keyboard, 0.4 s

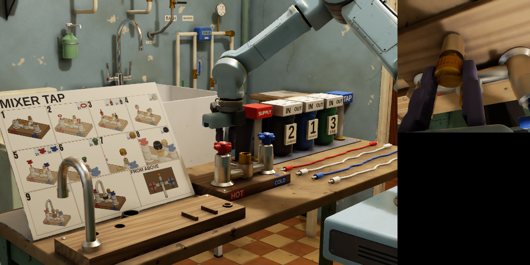R 82 324 1407, 0 100 0, 81 0 59, 28. Base. Camera 399, 0 20 98, 100 0 0

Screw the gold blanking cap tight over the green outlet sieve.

> d1 s10 e45 x9
